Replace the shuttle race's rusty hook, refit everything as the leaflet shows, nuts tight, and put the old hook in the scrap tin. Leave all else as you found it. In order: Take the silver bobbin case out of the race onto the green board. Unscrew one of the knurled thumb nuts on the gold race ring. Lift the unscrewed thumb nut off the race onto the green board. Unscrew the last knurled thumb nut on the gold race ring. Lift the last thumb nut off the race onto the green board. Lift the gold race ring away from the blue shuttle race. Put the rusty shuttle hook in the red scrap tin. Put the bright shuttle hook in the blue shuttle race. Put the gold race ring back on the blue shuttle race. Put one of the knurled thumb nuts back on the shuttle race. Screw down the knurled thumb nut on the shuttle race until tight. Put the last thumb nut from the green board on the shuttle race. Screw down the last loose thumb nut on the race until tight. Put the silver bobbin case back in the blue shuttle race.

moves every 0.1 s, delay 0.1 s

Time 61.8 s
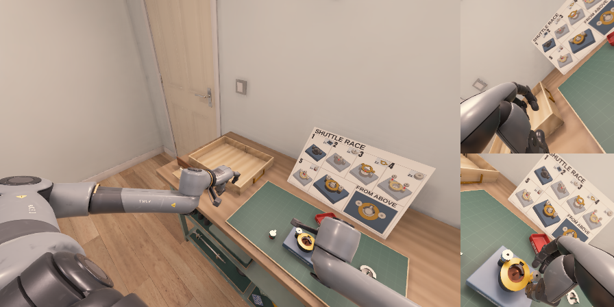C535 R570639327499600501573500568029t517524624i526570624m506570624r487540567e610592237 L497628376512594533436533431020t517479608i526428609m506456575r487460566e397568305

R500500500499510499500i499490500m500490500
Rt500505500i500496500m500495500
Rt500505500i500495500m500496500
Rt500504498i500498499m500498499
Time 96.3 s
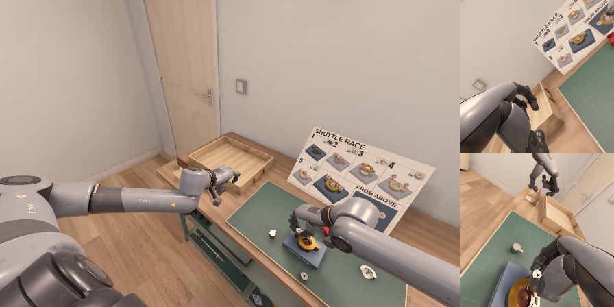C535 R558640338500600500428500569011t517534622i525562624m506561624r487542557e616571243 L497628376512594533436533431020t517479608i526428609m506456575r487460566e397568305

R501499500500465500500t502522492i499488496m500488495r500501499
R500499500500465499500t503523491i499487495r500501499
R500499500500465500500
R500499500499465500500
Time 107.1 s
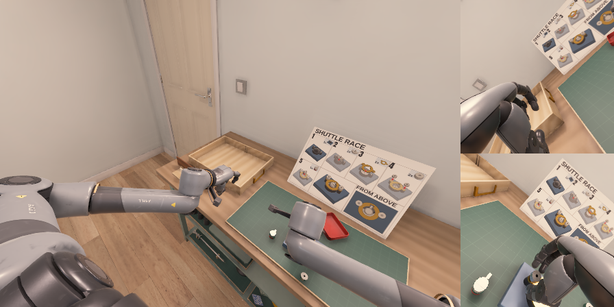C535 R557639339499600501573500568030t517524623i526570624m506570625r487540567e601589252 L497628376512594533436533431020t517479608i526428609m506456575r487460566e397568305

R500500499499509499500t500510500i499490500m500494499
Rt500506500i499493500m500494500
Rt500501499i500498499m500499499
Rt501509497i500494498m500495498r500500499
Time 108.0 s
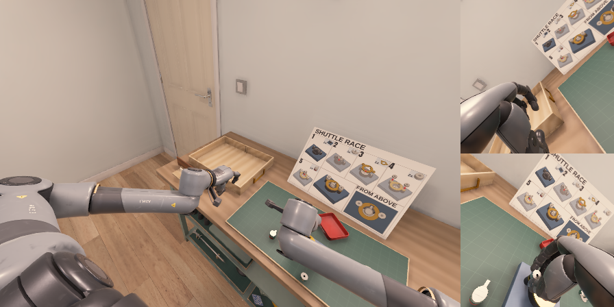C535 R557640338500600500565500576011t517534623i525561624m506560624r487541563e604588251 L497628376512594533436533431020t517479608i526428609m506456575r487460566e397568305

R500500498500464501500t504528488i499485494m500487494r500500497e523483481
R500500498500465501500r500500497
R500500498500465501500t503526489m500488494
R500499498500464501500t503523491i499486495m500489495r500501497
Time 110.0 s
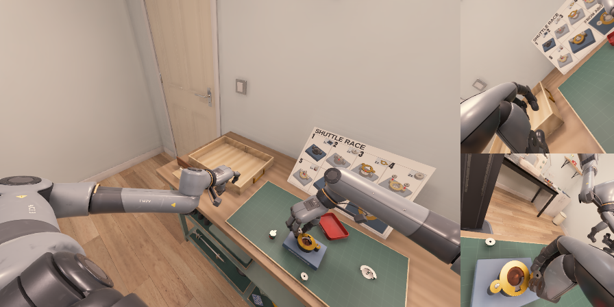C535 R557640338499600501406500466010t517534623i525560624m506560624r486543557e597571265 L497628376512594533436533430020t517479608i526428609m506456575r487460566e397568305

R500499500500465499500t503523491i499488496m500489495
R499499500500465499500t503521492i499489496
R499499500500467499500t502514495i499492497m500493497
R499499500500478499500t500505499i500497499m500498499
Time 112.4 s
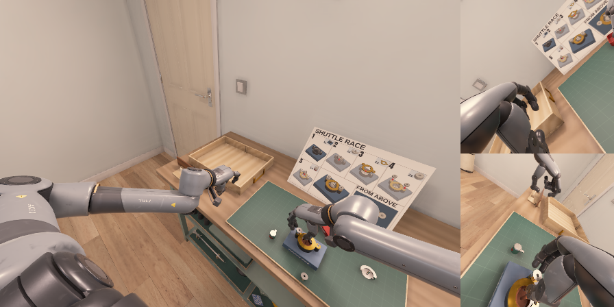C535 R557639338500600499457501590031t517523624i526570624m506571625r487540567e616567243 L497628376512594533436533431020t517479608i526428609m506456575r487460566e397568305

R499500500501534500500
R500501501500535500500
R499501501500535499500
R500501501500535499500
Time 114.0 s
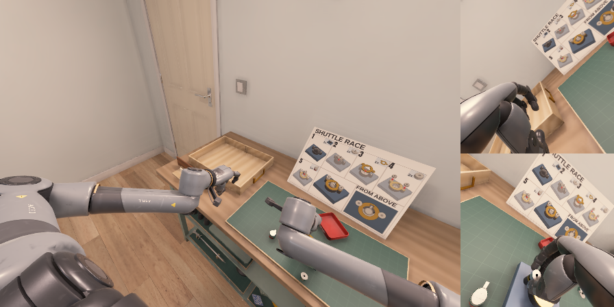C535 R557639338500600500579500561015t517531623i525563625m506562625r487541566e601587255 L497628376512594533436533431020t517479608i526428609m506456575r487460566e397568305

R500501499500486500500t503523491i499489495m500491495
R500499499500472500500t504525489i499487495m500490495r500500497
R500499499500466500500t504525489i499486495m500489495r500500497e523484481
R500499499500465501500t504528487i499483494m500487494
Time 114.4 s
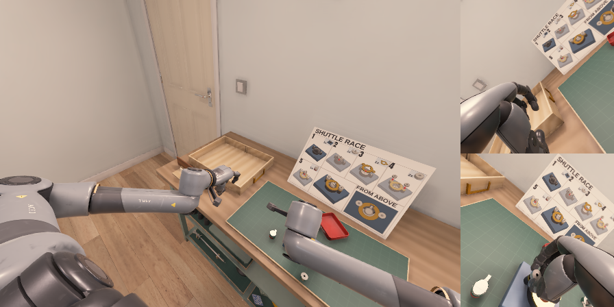C535 R557639338500600500560500580010t517534622i525562624m506560623r487541563e607583250 L497628376512594533436533431020t517479608i526428609m506456575r487460566e397568305

R500499499500464501500t504532485i498481493m500486493r500500497
R500499499500464501500t505533483i498480492m500485492e517483483
R500499499501465501500t504531484i498481492m500486493r500501497
R499499499501465501500t504528487i499482493m500487494
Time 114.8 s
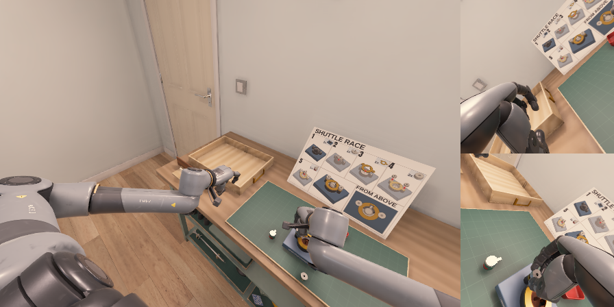C535 R557639338500600500511500599010t517535622i525562624m506560623r487541560e614576243 L497628376512594533436533431020t517479608i526428609m506456575r487460566e397568305

R499499499500465501500t503526488i499483493m500488494r500501498e509474497
R499499499500465501500t503524489i499484494m500488495r500501498
R499499499500465500500t503523490i499485494m500489495
R500499499500466500500r500501499
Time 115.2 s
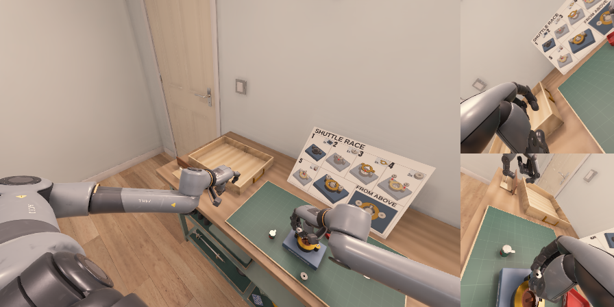C535 R557640338500600500454500589010t517535622i525562624m506560623r486542557e616564244 L497628376512594533436533430020t517479608i526428609m506456575r487460566e397568305

R501499500500467500500t503523491i499486495
R501499500500468500500
R501499500500467499500
R500499500500466499500t503523491m500490496
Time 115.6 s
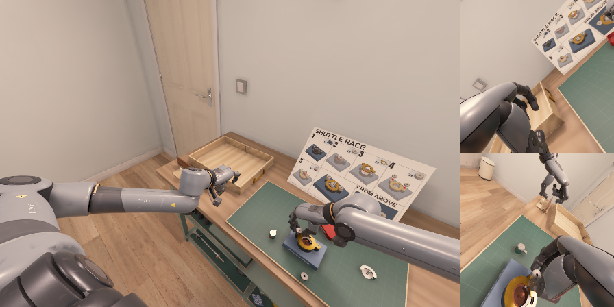C535 R558640338500600500421500561010t517535622i525562624m506560623r486543556e614559250 L497628376512594533436533431020t517479608i526428609m506456575r487460566e397568305

R500499500500465500500
R499499500500464500500t503522491
R499499500499464500500
R499499500499465500500e476509525
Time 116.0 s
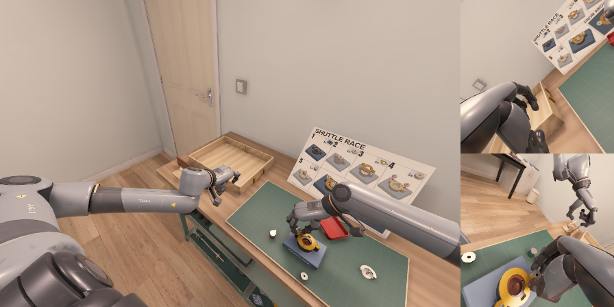C535 R557639338500600501400500507010t517534622i525562624m506560624r486543556e607567257 L497628376512594533436533430020t517479608i526428609m506456575r487460566e397568305

R499499499500465500500
R499499499500465499500t502521492i499488496m500492496
R499499499500464499500e468501527
R499499499499464499500
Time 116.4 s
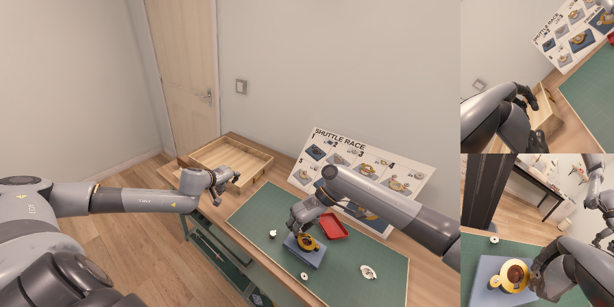C535 R557639338499600501410499457011t517534623i525562624m506560623r486543556e595569268 L497628376512594533436533430020t517479608i526428609m506456575r487460566e397568305

R499499499499465498500t502521492
R499499499500466498500t502518493i499490496m500493497
R500499499500475499500t501508498i500496499m500497499
R500499499500488499500t500499500i500501500m500501500
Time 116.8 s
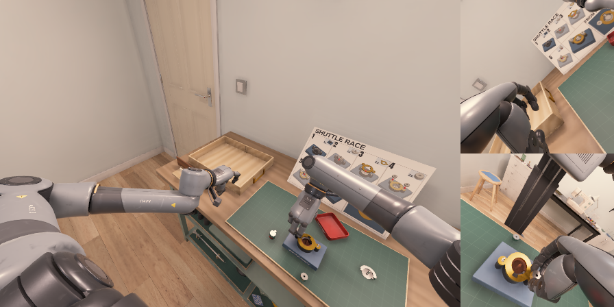C535 R557640338499600501436500423011t517533623i525561624m506560623r486543556e582569275 L497628376512594533436533430020t517479608i526428609m506456575r487460566e397568305

R500499499500500499500
R500499499500507499500t500499500i500502500m500502500e507497498
R501500499499517500500t500499500i500502500m500503500
R501500499499527500500t500496499i500505500m500505500
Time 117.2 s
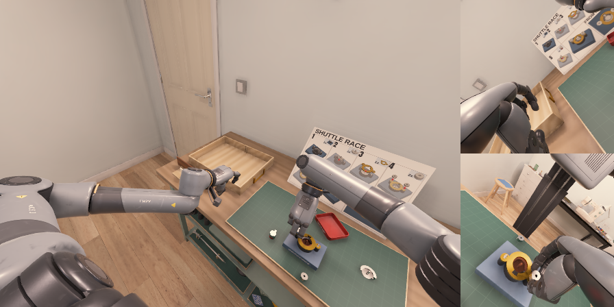C535 R557639338500600501435500424016t517530623i525564624m506561623r486543556e584569275 L497628376512594533436533431020t517479608i526428609m506456575r487460566e397568305

R501500499500533500500t500493500i501506500m500507501r500499505
R501500498500535500500t500493500m500506501r500497506e535499476
R501500498500535500500t500496501m500504501r500498507
R501500499500535501500r500499505e531495474
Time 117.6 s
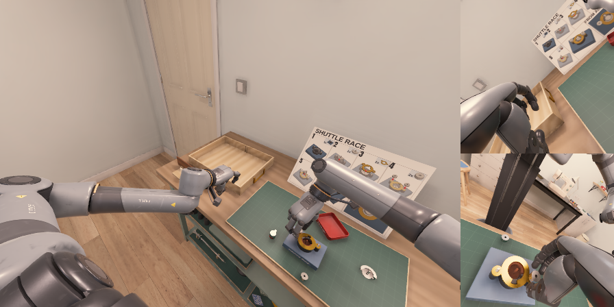C535 R557639338500600500407500463029t517524623i526570624m506569624r487541561e598569266 L497628376512594533436533431020t517479608i526428609m506456575r487460566e397568305

R500500500501535501500m500501500r500500504
R501500499500534500500r500500503
R501500499500535501500
R500500499501535501500e519486479
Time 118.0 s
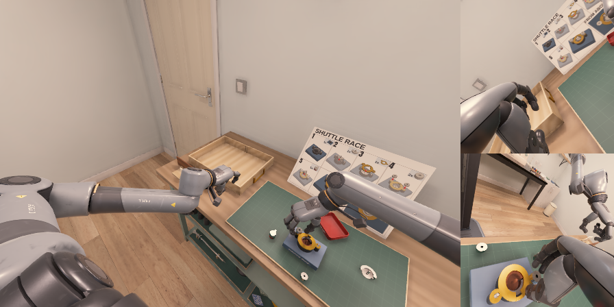C535 R557639338500600500402500520030t517523624i526570624m506570624r487540566e609566255 L497628376512594533436533431020t517479608i526428609m506456575r487460566e397568305

R500500499501534500500
R500500500500534500500
R500500500500533500500
R499500499500531500500e507493489
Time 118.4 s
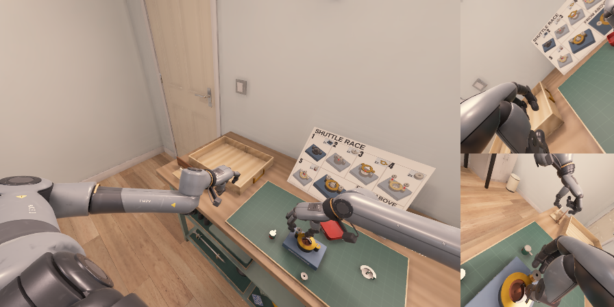C535 R557640338500600499421501561030t517523624i526570624m506570624r487540567e614557249 L497628376512594533436533431020t517479608i526428609m506456575r487460566e397568305

R498500498500531501500e508512484
R498501498500532500500
R499501499501534500500
R499501501501535500500
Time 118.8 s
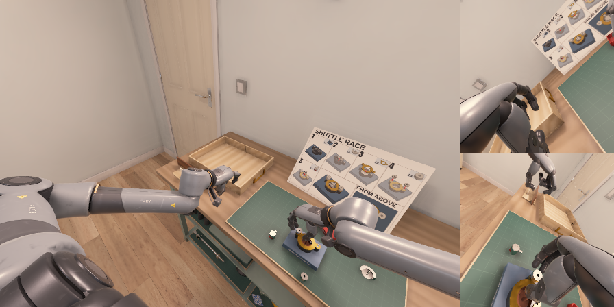C535 R557639338500600499457501590030t517523624i526570624m506570624r487540567e616565244 L497628376512594533436533431020t517479608i526428609m506456575r487460566e397568305

R499501501500535499500
R500500501500534499500
R500500501500534499500e490518509
R500501501500535499500
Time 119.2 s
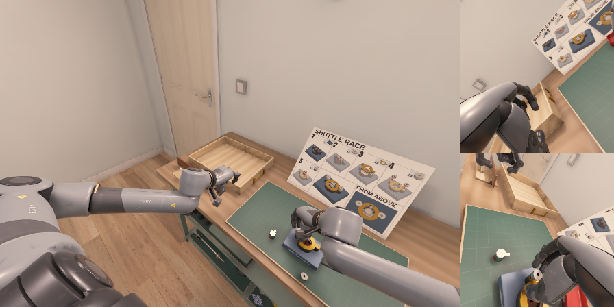C535 R557639338499600500508500600030t517523624i526570624m506570624r487540567e614576244 L497628376512594533436533431020t517479608i526428609m506456575r487460566e397568305

R500501501500535499500
R500501501499534499500e482514519
R501500501499534499500
R501500501499535499500t500501500i500501500
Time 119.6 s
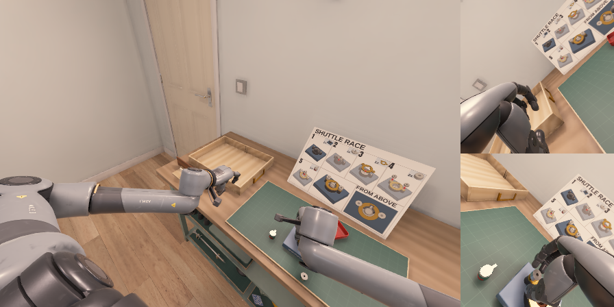C535 R557639338499600501556500583030t517523624i526570624m506570624r487540567e606582251 L497628376512594533436533431020t517479608i526428609m506456575r487460566e397568305

R500500500499527499500t500507500i500495500m500494500
R500500500499513499500t500506500i499490500m500490500
R500501500499504499500t500505500m500495500
Rt500505500i500496500m500495500
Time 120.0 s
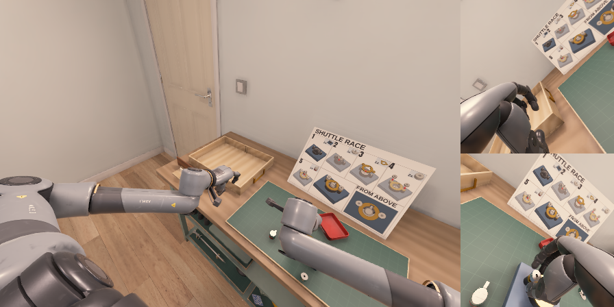C535 R557639338499600500579500561017t517529624i525563625m506562625r487540567e601586255 L497628376512594533436533431020t517479608i526428609m506456575r487460566e397568305

R500500499i500501500
Rt500501500i500499500m500499500
Rt501511496i499492498m500495497r500500498
R500500499500491500500t502520492i499487496m500490495r500500497e507494496
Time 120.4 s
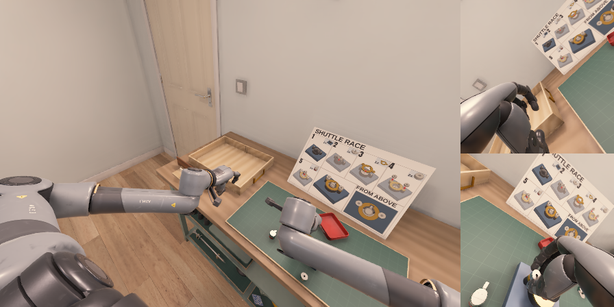C535 R557639338500600500578500563013t517533623i525562625m506561624r487540566e601586255 L497628376512594533436533431020t517479608i526428609m506456575r487460566e397568305

R500500499500477500500
R500499499500468500500i499487496m500490496r500500497
R500499499501465501500t502522491i499486495m500489495r500500497e522484481
R500499499501464501500t502525490i499484494m500488495
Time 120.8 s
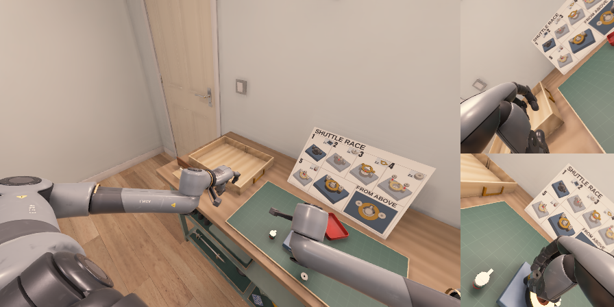C535 R557639338500600500548500588011t518533623i525561625m506560624r487540562e608580249 L497628376512594533436533431020t517479608i526428609m506456575r487460566e397568305

R499499498500464501500t503528489i499483494m500487494r500500497
R499499498500465501500t503526489
R500499498500465501500t503524490i499485494m500488494r500501497e512480489
R500499498500465501500t502521492i499487495m500489495
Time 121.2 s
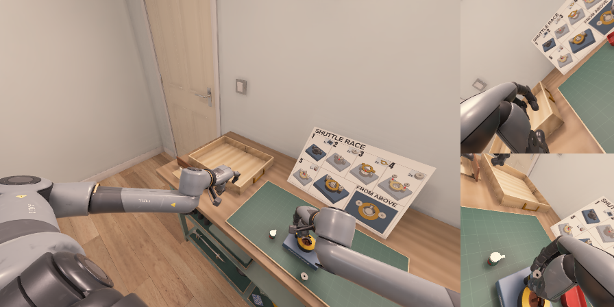C535 R557639338500600500497500600010t517534623i525561625m506560624r487541559e615573243 L497628376512594533436533431020t517479608i526428609m506456575r487460566e397568305

R499499498500465501500t502518494i499488496m500491496r500501498
R499499499500465501500t502516494r500501498
R500499499500465501500t502515495
R501499499501466500500t502515495i499489496r500501499
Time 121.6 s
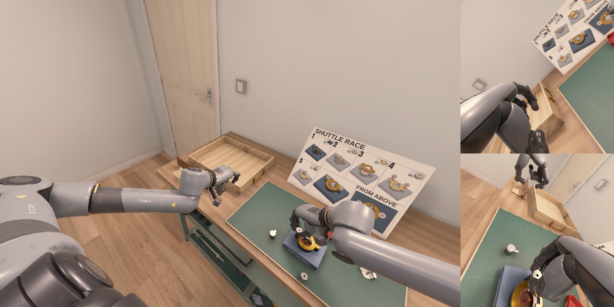C535 R557639338500600500447500585011t517534623i525561625m506561624r487542557e616561245 L497628376512594533436533430020t517479608i526428609m506456575r487460566e397568305

R501499500501469500500t502514495m500491496
R501499500500470500500
R501499500500467499500t501516495
R501499500500465499500t502519493i499488496m500491496
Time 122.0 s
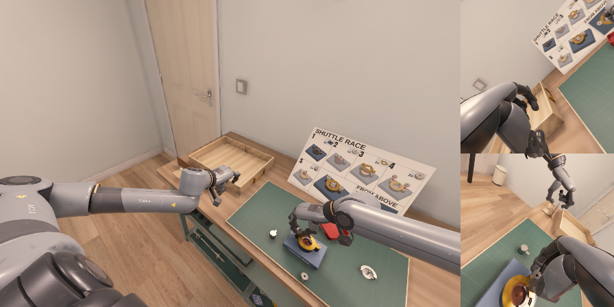C535 R557639338500600501414500551011t517533623i525561624m506560624r486543556e613560251 L497628376512594533436533430020t517479608i526428609m506456575r487460566e397568305

R500499500500464500500t502521493i499487496m500490496
R500499500500464500500e481513523
R500499500499465500500t502520493
R500499500499465499500t501518494i499489496m500491496
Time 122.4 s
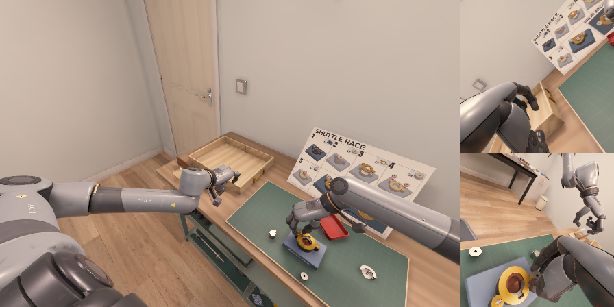C535 R557639338500600500400500501011t517533623i525560625m506560624r486543556e605566259 L497628376512594533436533431020t517479608i526428609m506456575r487460566e397568305

R500499500500465500500t501515495i499491497m500493497
R500499500500464500500t501513496
R500499501500465499500t501512496i499492497m500494497e466500526
R500499501501465499500t501512496i499493497
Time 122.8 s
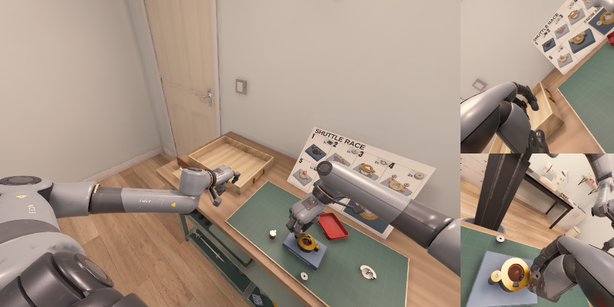C535 R557639338499600500413499451011t517532623i525560625m506560624r486543556e592569270 L497628376512594533436533430020t517479608i526428609m506456575r487460566e397568305

R500499501501465499500t501511497m500495498
R500499501500469499500t500507498i500496499m500497499
R500499500500482498500t500501500i500499500m500499500
Rt500499500i500501500m500501500
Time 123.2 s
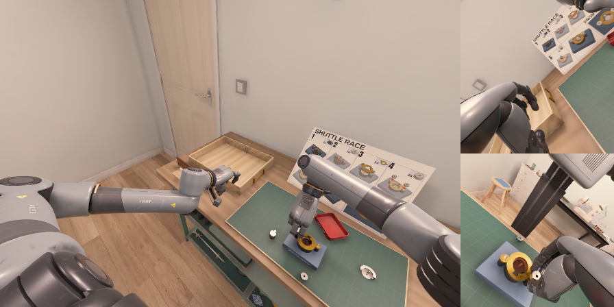C535 R557639338499600500440500420014t517531624i525561625m506560624r486543556e581569276 L497628376512594533436533430020t517479608i526428609m506456575r487460566e397568305

R500499500500503499500t500499500i500501500m500502500
R500499500500512500500t500499500i500502500m500503500e510497497
R500500500500523500500t500498500i500503500m500503500
R501500500500531500500t500493500i501508500m500507500r500499503
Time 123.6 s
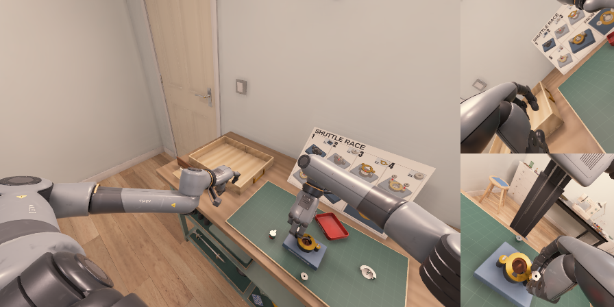C535 R557639338500600500423500436019t517529624i525564625m506564624r486543556e586568274 L497628376512594533436533430020t517479608i526428609m506456575r487460566e397568305

R501500499500535500500m500507500r500499505
R501500498500535500500t500496500r500500506e535498474
R501500499501535501500r500499506
R500501499501535501500r500499505e530495474
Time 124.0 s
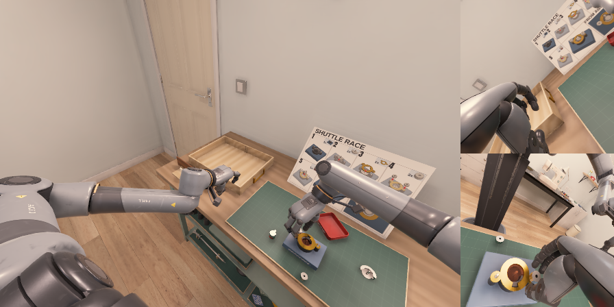C535 R557639338500600500403500476030t517523624i526570625m506570624r487542563e600568265 L497628376512594533436533431020t517479608i526428609m506456575r487460566e397568305

R500501499500535501500r500499504
R500500499500534501500
R500500499500535501500e521486477
R500499500501535500500
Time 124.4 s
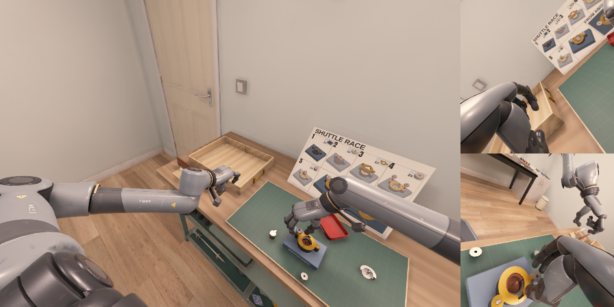C535 R557639338500600500404500527030t517523624i526570625m506570624r487541566e610563255 L497628376512594533436533431020t517479608i526428609m506456575r487460566e397568305

R501500500501534500500
R500499500500534500500
R499499499500532501500
R498500498500530501500e507500488 Le500500500
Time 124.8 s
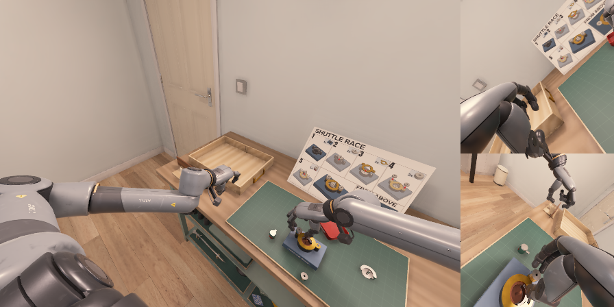C535 R557639338500600499432501573030t517523624i526570625m506570624r487541566e614554250 L497628376512594533436533431020t517479608i526428609m506456575r487460566e397568305

R498501498500530500500
R499501499500532500500
R499500500501534500500
R499501500501535500500
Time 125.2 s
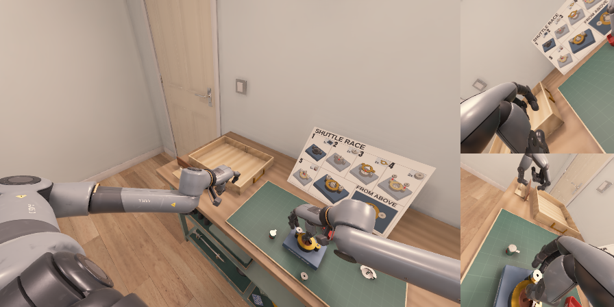C535 R557639338500600499468500595030t517523624i526570625m506570624r487541566e616564244 L497628376512594533436533431020t517479608i526428609m506456575r487460566e397568305

R499501501500535499500
R499501501500535499500
R500501501500534499500e489518511
R500501501500534499500
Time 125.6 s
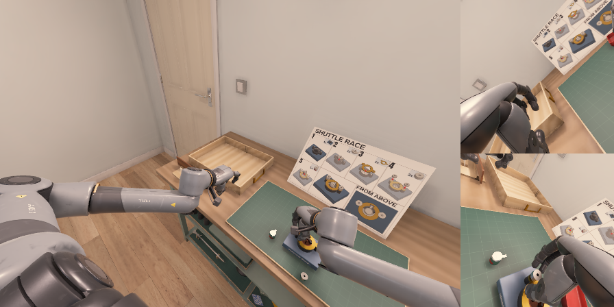C535 R557639338499600500519500598030t517523624i526570625m506570624r487541566e613574246 L497628376512594533436533431020t517479608i526428609m506456575r487460566e397568305

R500500501500535499500
R500500501499535499500e481514520
R500501501499535499500
R500500501499532499500t500503500i500497500m500497500
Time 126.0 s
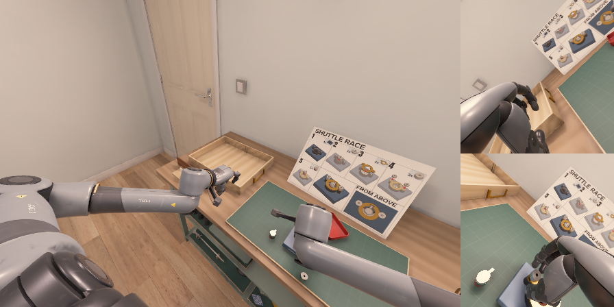C535 R557639339499600501565500576030t517523624i526570625m506570624r487541566e606581253 L497628376512594533436533431020t517479608i526428609m506456575r487460566e397568305

R500501500499521499500t500506500i499495500m500495500
R500501500499509499500i499494500
R500501499500503500500t499505500i499494500m500495500
R500500499t499500500i500499500m500499500
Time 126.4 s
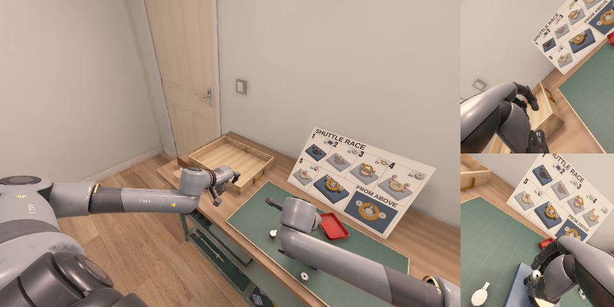C535 R557639338500600501579500561019t517529624i525564625m506565625r487541566e601583256 L497628376512594533436533431020t517479608i526428609m506456575r487460566e397568305

Rt501511497i500494498m500495498r500500499
Rt503523492i499488496m500489496r500500497
R500500500499497500500t504532486i499483494m500485493
R500500499500485500500t504529487r500500497e511489494
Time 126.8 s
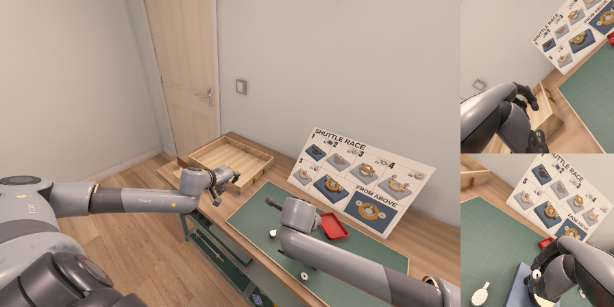C535 R557639338500600500578500563011t517534623i525561624m506560623r487541564e602583256 L497628376512594533436533431020t517479608i526428609m506456575r487460566e397568305

R500499499500473500500t503522491i499488496m500491496r500500497
R501499499500466500500t502516495i499491497m500494498
R500499499500464501500r500500497
R500499499500465501500t501515495i499491497
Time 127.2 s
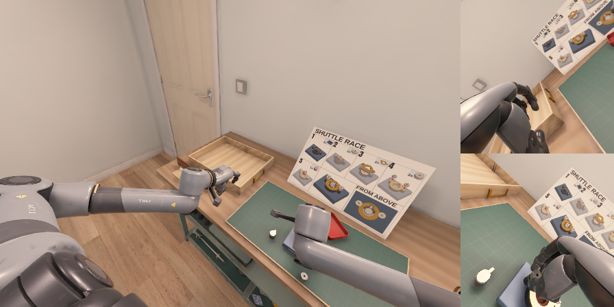C535 R557639338500600500537500593011t517534623i525562624m506561624r487541560e610577249 L497628376512594533436533431020t517479608i526428609m506456575r487460566e397568305

R500500499500465501500t501514495i499492497r500501497e516483483
R500500499500465501500t501512496i499493498m500495498
R500499499501464501500t501510497m500496499r500501498
R500499499501465501500r500501498
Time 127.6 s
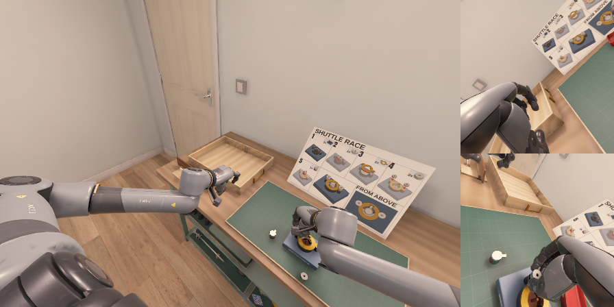C535 R557639338500600500491500600012t517534623i525562624m506561624r487542558e615570244 L497628376512594533436533431020t517479608i526428609m506456575r487460566e397568305

R499499499500465501500m500495498e504471503
R500499499500466501500
R500499499500467500500
R501499500501469500500
